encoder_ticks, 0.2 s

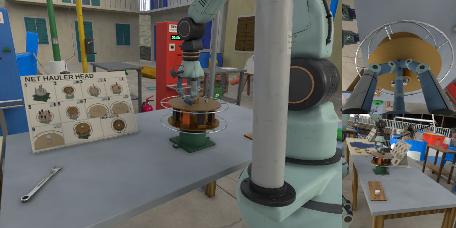R joints -7 4 127 -7 41 31, 348 26 196, 3 -6 -100, 95 -32 5, 0, tips 0 -6 144, 7 4 145, -7 4 145. Torso joints 275. Base. Camera -271 539 403, 78 -54 -31, -56 -83 2
1969,2090,3491,1966,2512,2400,0,0,-6,144,7,4,145,-7,4,145,275,0,0,2048

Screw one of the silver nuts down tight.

1972,2093,3494,1971,2504,2690,0,0,0,141,-3,-2,138,4,-2,138,275,0,0,2048
